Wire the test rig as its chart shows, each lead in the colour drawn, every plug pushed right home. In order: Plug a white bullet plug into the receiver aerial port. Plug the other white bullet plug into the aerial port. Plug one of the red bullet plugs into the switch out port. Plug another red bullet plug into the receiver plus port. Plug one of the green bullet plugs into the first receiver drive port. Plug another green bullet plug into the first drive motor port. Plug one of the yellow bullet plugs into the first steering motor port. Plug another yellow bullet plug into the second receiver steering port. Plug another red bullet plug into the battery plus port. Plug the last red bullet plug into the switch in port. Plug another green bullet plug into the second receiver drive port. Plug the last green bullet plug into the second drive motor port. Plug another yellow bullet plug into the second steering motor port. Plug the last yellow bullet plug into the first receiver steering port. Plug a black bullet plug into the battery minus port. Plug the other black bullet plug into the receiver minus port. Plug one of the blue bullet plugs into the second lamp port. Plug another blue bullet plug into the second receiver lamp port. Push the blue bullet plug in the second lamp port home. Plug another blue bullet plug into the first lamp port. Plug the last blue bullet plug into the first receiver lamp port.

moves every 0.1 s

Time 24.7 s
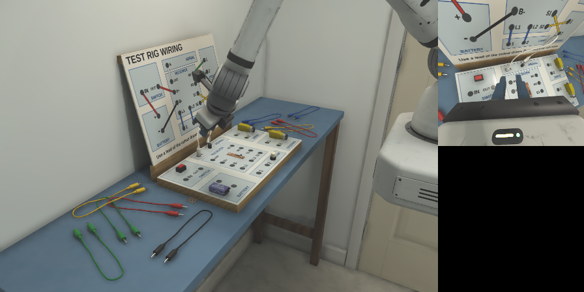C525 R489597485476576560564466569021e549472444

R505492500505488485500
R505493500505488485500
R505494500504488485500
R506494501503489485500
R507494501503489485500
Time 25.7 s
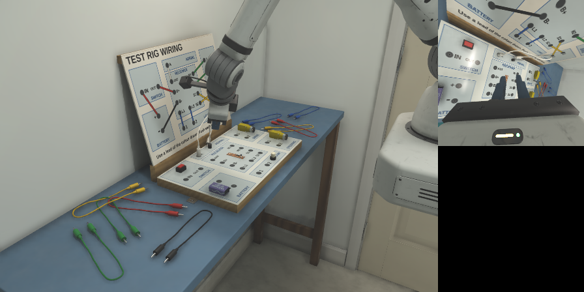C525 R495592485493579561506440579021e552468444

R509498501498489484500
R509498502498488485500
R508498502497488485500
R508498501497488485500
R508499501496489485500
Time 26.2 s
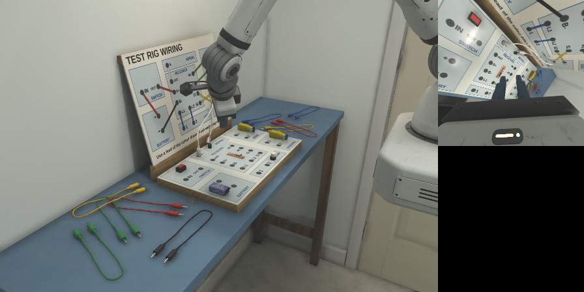C525 R500591486502582557474446580021e553467446

R509500501496488485500
R509500501495488485500
R509499501494488486500
R509499501493488486500
R509500501492488487500
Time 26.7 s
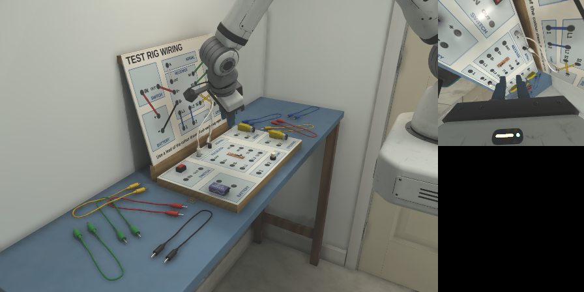C525 R504591486512586550447463576021e554467448

R509501501492488487500
R509501501491488488500
R510501501491488488500
R511501501491489489500
R511502501492490490500
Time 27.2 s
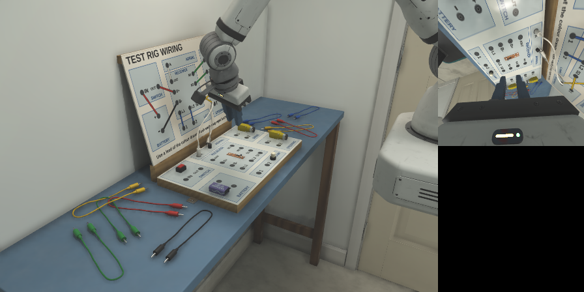C525 R509591487522589540426488567021e554467451

R511502502493493492500
R512502502495496494500
R510502501497498496500
hold
hold
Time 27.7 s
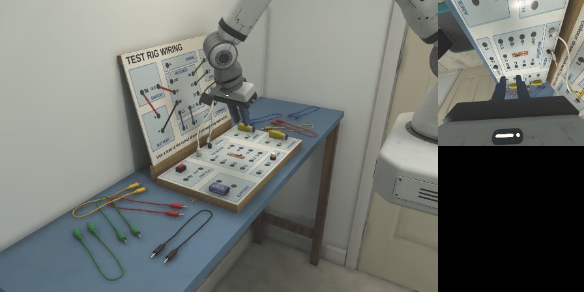C525 R514592487527590534421500562021e555467453

hold
R495498502499502504500
R489497503498505508500
R487497503497509512500
R488498502496512514500
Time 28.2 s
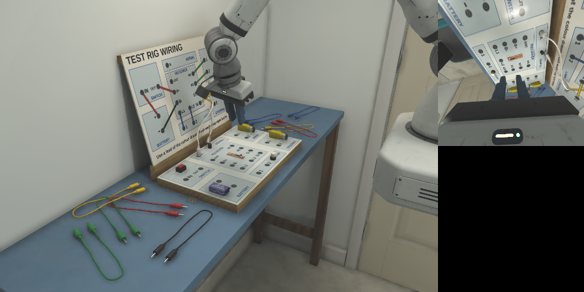C525 R510592488519593530427493568021e556466454

R489499502495513515500
R491499502495513515500
R492500502495513515500
R492499501495514515500
R491499501495514515500
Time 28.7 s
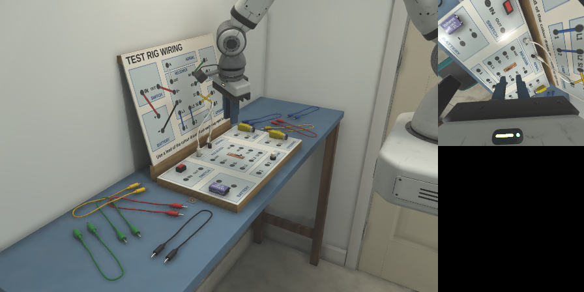C525 R505591489500598520448483584021e561463458

R491499502495514514500
R491500502495514514500
R491499502495514514500
R491499502495514514500
R491499502496515514500
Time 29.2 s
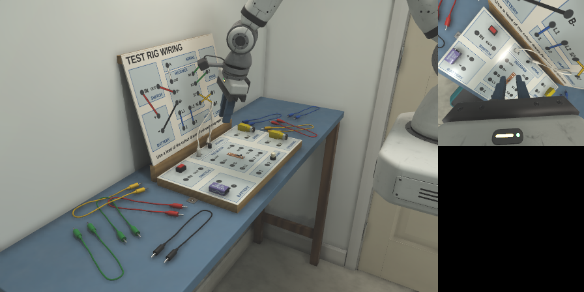C525 R501591490480597514475481595021e564461460

R491500502496515514500
R491500502496515513500
R491500502496515513500
R491501502497515513500
R491502502497515514500
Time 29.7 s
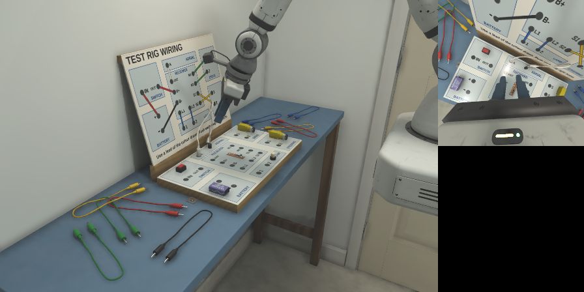C525 R496591491462591517505484599021e565460461

R490502502497515514500
R490502502497516513500
R490503502498516513500
R491504502498516513500
R492506502498515513500
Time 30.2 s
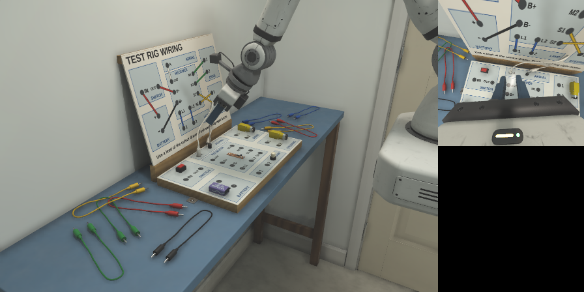C525 R491593492448581525535493594021e562463461

R493508502499513510500
R495510501500511508500
R495511501500510507500
R496513502500509506500
R494522503
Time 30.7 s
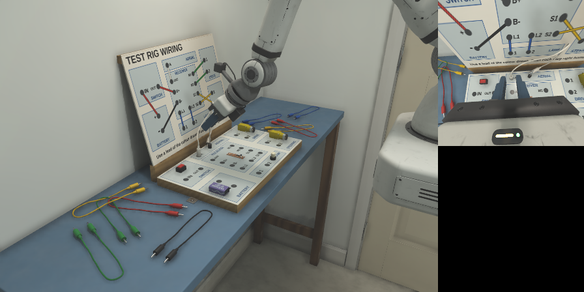C525 R488599493443574535552499586021e556468461

R493531503500502501500
R493531503
R495522502
R498510501
hold
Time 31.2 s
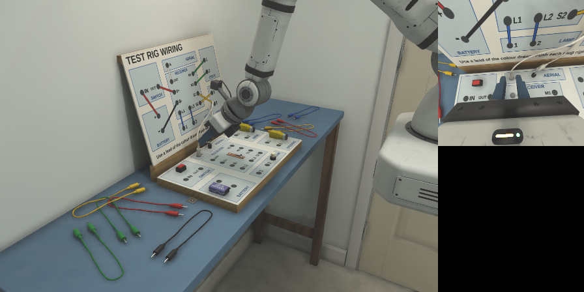C525 R486610494443574535552499585021e547478463

hold
hold
R498512501
R494523503
R492527504
R492519504
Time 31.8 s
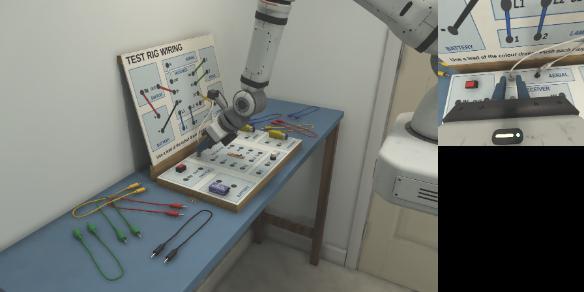C525 R483618496443574535552499585021e543484465

R496511503
R498505502
R499502501
hold
hold
R500500499500500500478
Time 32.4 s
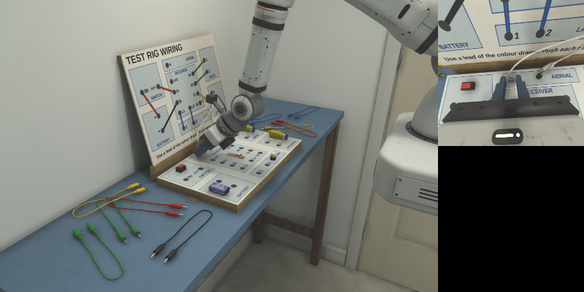C525 R482620496443574535552499585021e542488466

hold
hold
hold
hold
hold
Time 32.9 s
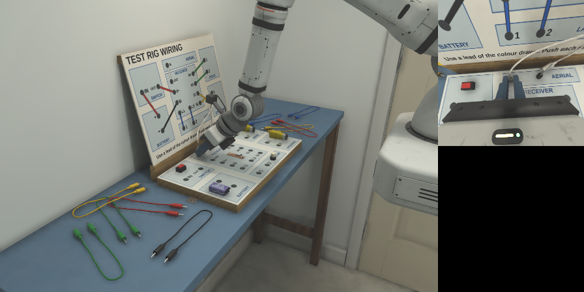C525 R482620496443574535552499585010e542488466

hold
R500496500
R500492500
R500484500500500501500
R500475500
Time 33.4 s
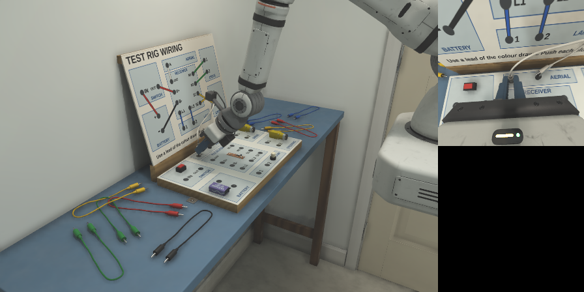C525 R482617496443575535552499585010e543486466

R500465500
R501464500
R500474500
hold
hold
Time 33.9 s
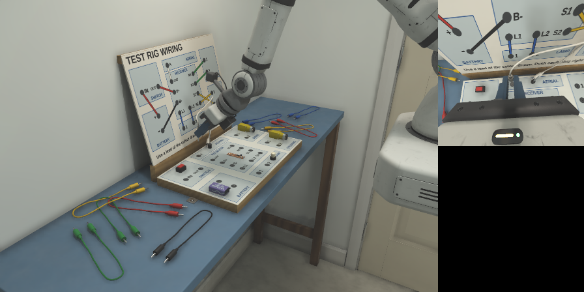C525 R482605496443574535552499585010e549476463

R500501500
hold
hold
hold
R503489502
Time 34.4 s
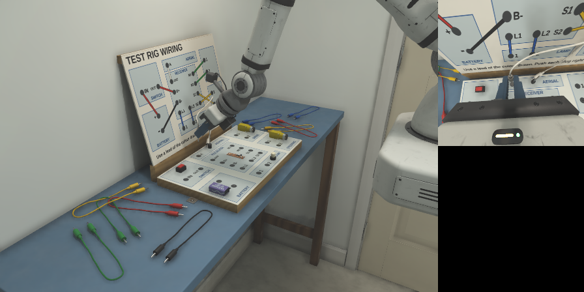C525 R483605496443574535552499585010e549476463

R506477505499501501500
R511462508498501501500
R514454510497501499500
R515448511496500497500
R515447510495499495500
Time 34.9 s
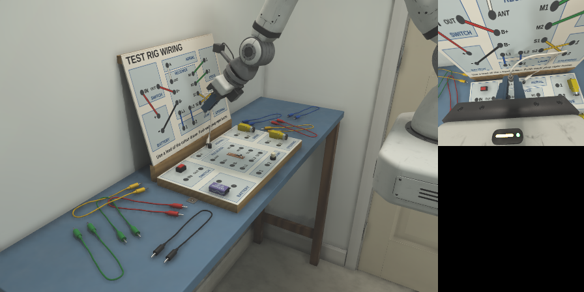C525 R489584500444576532553503585010e563462462

R515447511495498495500
R515448511495498495500
R515452511496498495500
R514457510497499495500
R514459511499499495500
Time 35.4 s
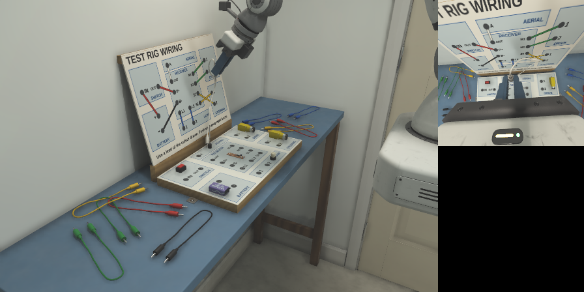C525 R496560505450583525551504586010e583449458

R517455513499499495500
R519450514499499494500
R521449515499500494500
R519453515500500495500
R517458513501501498500
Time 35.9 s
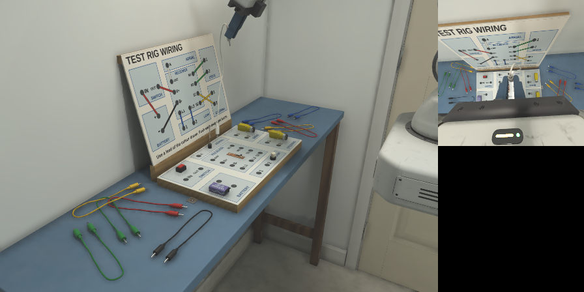C525 R506537512457587524550501587010e598443453

R514466511501502500500
R510475508502502501500
R505485505
R502493502501501501500
hold
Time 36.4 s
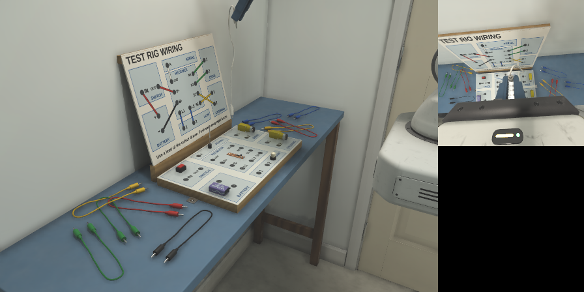C525 R509528515457586527552500585010e605441450

R500500500
hold
hold
hold
hold
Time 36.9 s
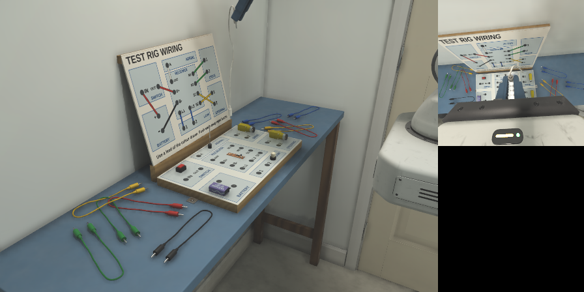C525 R509528515457586527552500585010e605441450

hold
hold
hold
hold
hold
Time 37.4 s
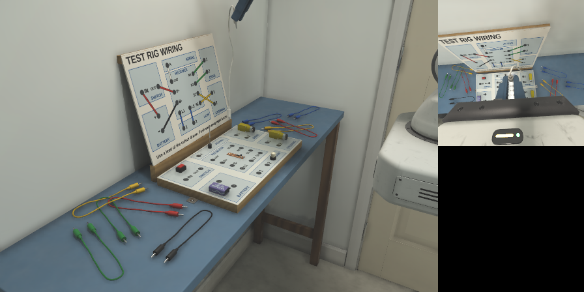C525 R509528515457586527552500585010e605441450

hold
hold
hold
hold
hold
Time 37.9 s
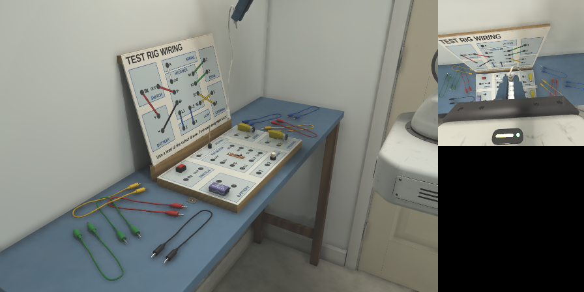C525 R509528515457586527552500585010e605441450

hold
hold
hold
hold
hold
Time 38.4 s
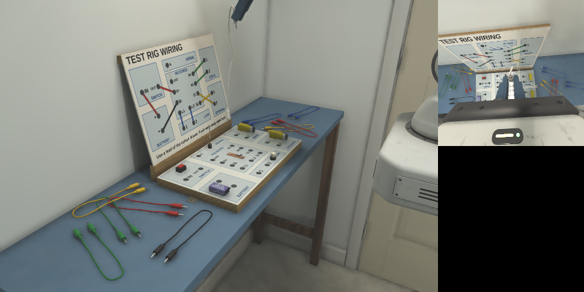C525 R509528515457586527552500585010e605441450

hold
hold
hold
hold
hold
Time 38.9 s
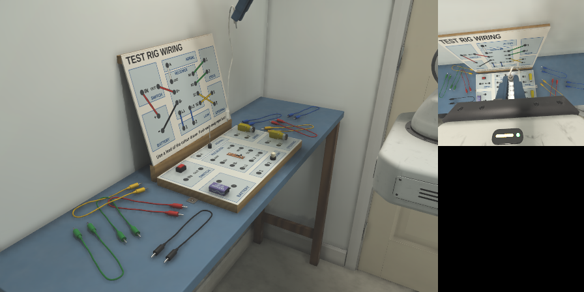C525 R509528515457586527552500585010e605441450

hold
hold
hold
hold
hold
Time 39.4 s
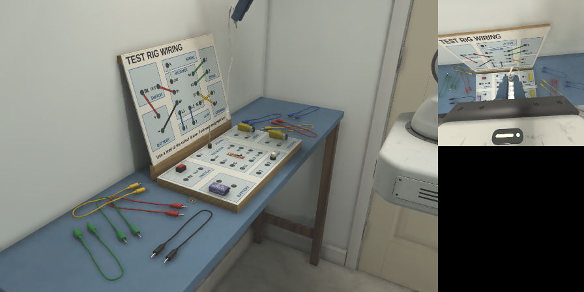C525 R509528515457586527552500585010e605441450

R501500499
R506501491500499500500
R514504482
R529509479499501500500
R541516483499504501500
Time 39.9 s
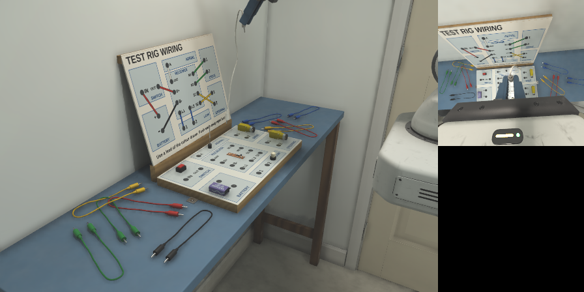C525 R517530509457586527553500585010e610440446

R546523498500508504500
R543528510502511506500
R527536511502510505500
R508542503501507503500
R489546492501502503500
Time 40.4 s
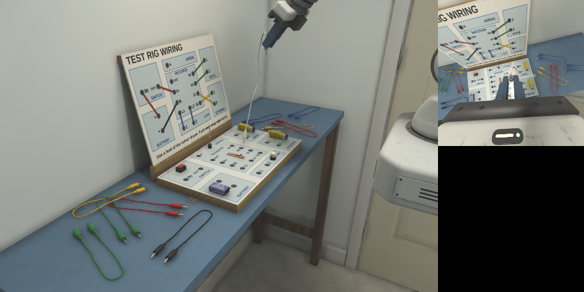C525 R530547510454582534564503577010e614439444

R477546483501498503500
R472545479502496503500
R471544478502496503500
R470544478503497503500
R470544479504497503500
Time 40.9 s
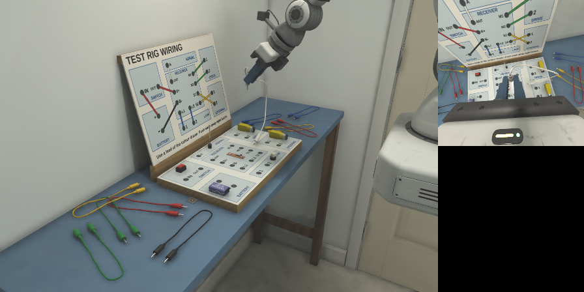C525 R516570501448578535560503580010e593445455

R470545480504496504500
R470545480504496504500
R469545481504496504500
R469544482504496503500
R470546485503496501500
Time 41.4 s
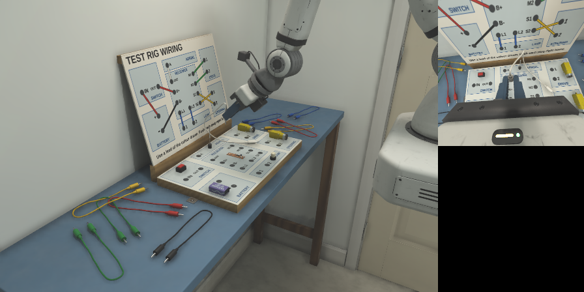C525 R501592492442573537554501584010e565460459

R472546489502497500500
R480544494
R488540498500499500500
R496530500
R499521500
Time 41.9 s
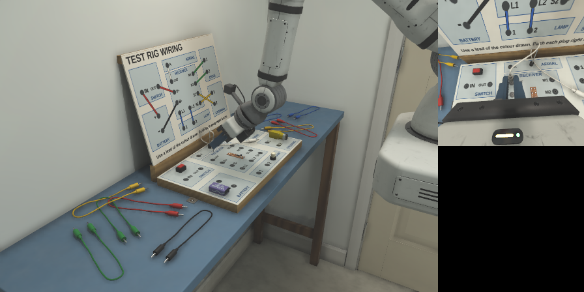C525 R494612490441573536552500585010e547478462

R500510500
hold
hold
hold
hold
R500502499
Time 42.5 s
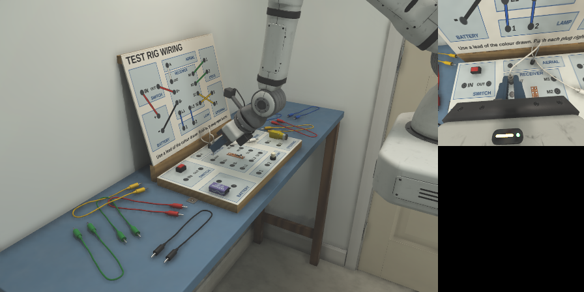C525 R494614490441573536552500585010e546480462

R501504499
R501506499
R500507499
R500506500
R500505500
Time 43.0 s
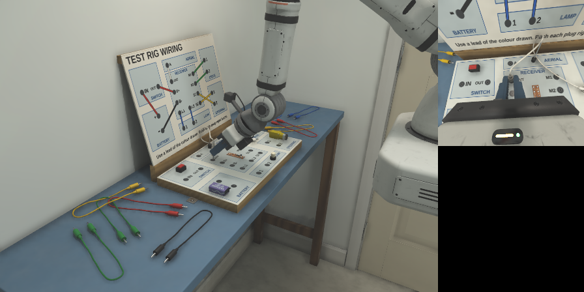C525 R494617489441573536552500585010e544482463

R500503500
R500504500
hold
hold
hold
hold
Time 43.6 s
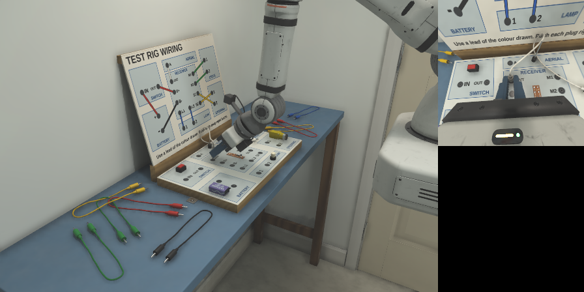C525 R493618490441572536552500585010e543484463

R501504499
R501508499
R501511499
R501511499
hold
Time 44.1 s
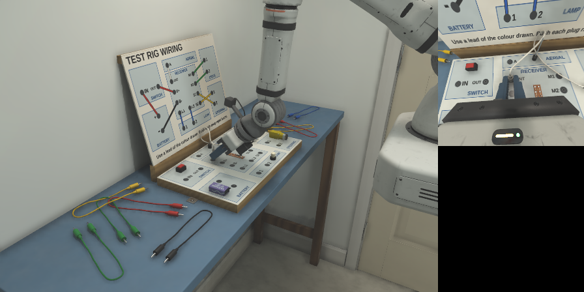C525 R493620490440571537552500585010e542486463

hold
R501501499
R501497499
hold
hold
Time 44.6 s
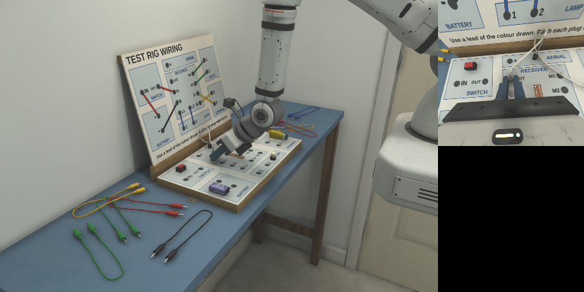C525 R493621490442573536552499585010e542486463

R501497499500500500514
R501496499500500500512
hold
hold
R501499500
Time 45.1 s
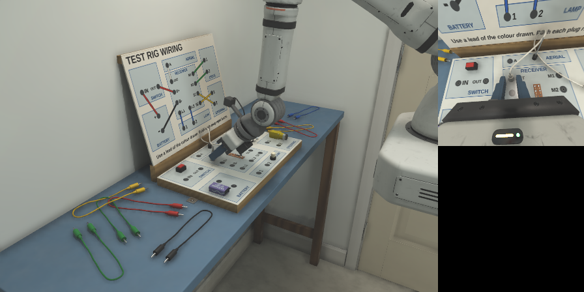C525 R494620489442573536552499585022e542485463

R507492496
R514482492
R521469487
R525461485500498500500
R522460487501492498500
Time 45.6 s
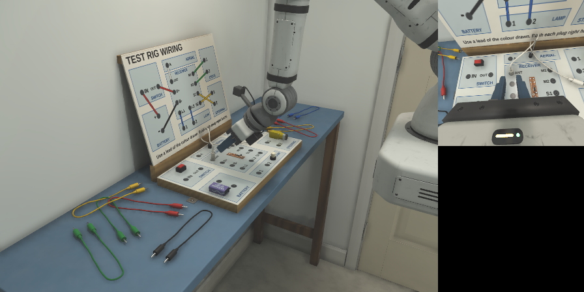C525 R501609485441573536552499586022e549474459

R514466492501486495500
R506475497502482494500
R503482499503481493500
R502486499505482493500
R502487499505482493500
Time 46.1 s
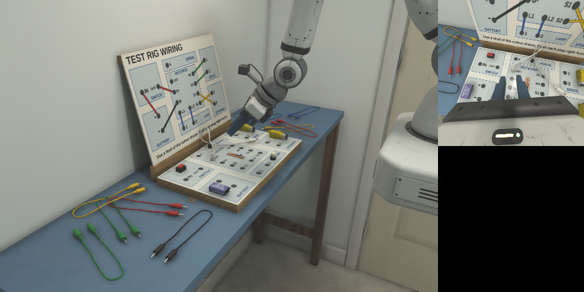C525 R505597482441577522525491596022e563461460

R503489499506482493500
R504490499506482492500
R505491499507483492500
R507492499507483492500
R509494499507483492500
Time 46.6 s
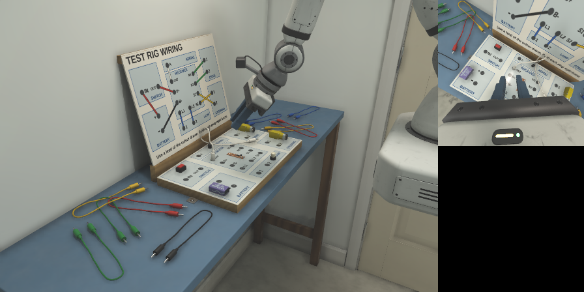C525 R508592482446583514493479598022e571456460

R510496498507483492500
R510497498508484492500
R510498498508484491500
R510499498508484491500
R509499499508484491500
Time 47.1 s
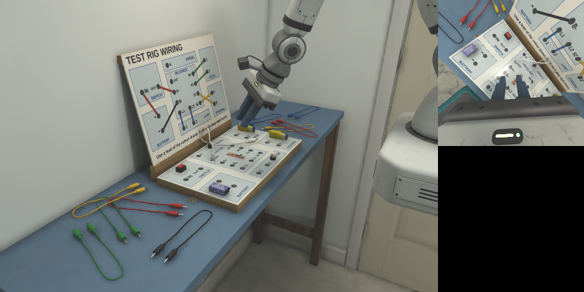C525 R513590481455589511462470588022e574454459

R509499499508484492500
R509499499508484492500
R510500498509484492500
R509500498509485491500
R509500498509485491500
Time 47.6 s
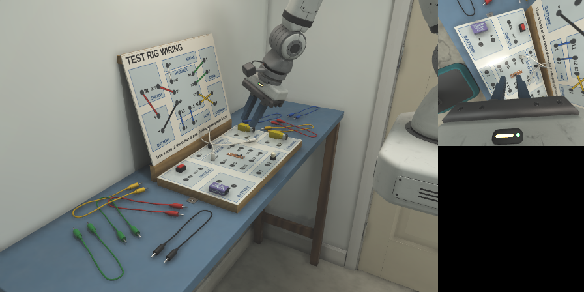C525 R517590480466593513436467569022e576452456

R509500499509484492500
R509500499509484492500
R509500499509485492500
R508500498509485491500
R509500499509485491500
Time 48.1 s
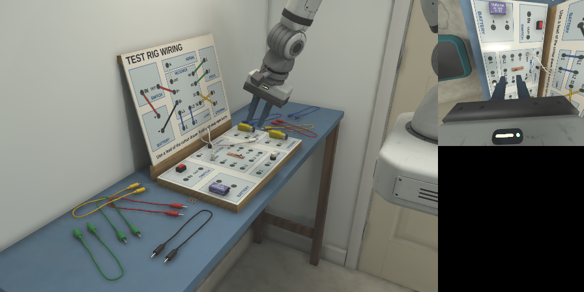C525 R522590480475595519415469543022e576452454

R508500499510484492500
R509501499510484492500
R508501499509484492500
R508500499509485492500
R509500499509485492500
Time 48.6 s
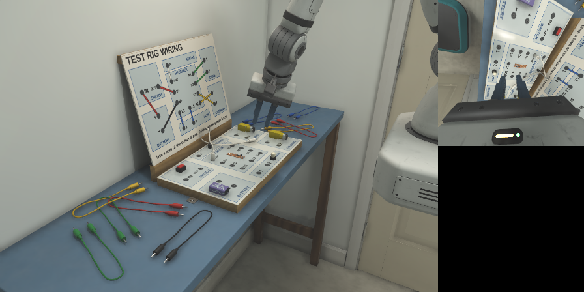C525 R525590479482594529404477514022e576451451

R509500499510485492500
R510501499510484491500
R510501499509485491500
R512502498508486492500
R513502498507489493500
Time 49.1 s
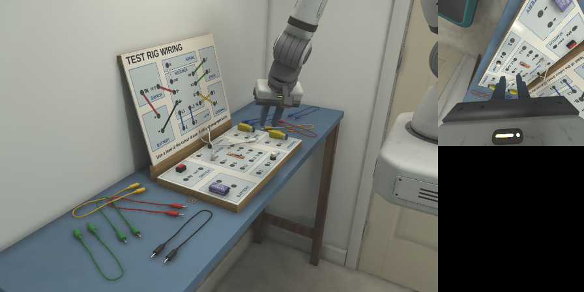C525 R530590479487591539401492485022e574452447

R512504498505492494500
R511505499502495495500
R507504500501497497500
hold
hold
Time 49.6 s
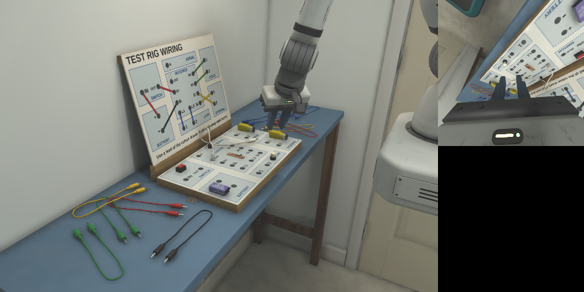C525 R535592478489590543403500476022e573452447

hold
R497504509501503500500
R495509518502507500500
R493512523503513500500
R494511522504517501500
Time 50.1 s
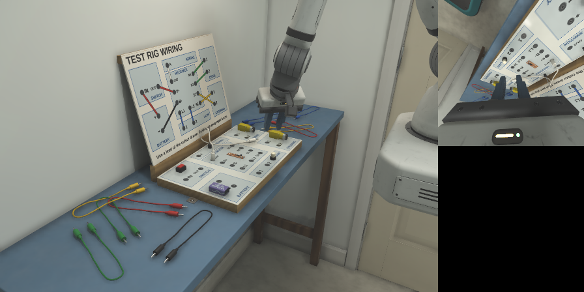C525 R533595484494589545401500485022e568456450

R495509519505519501500
R496508518505519500500
R495508517505519499500
R495508517506519499500
R495508517506519499500
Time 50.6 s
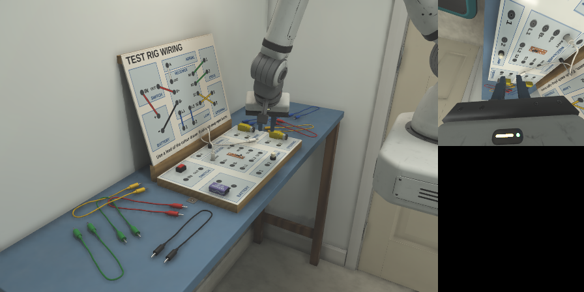C525 R531599493510585552402500518022e559464453

R495508517505519499500
R496508517505519499500
R496508517505519498500
R496508516505519497500
R495508516504519497500
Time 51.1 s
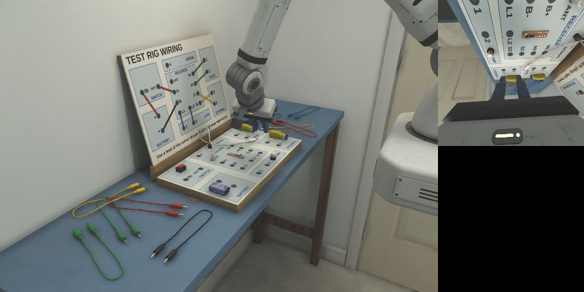C525 R529603501530579553413500550022e550473459

R495509516504519497500
R496509517504519497500
R496509517504519497500
R495509517504519497500
R495510519504520496500
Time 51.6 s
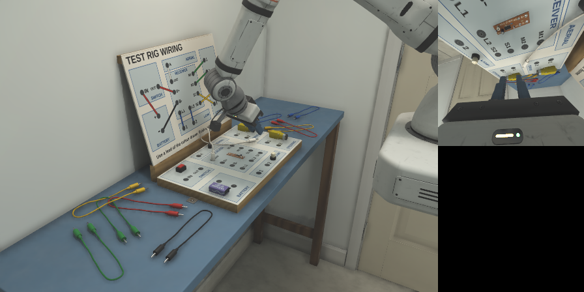C525 R526608510551574544434500575022e543486466

R495514521503519496500
R495519525502514497500
R496522524501508498500
R498521517501503499500
R501517508
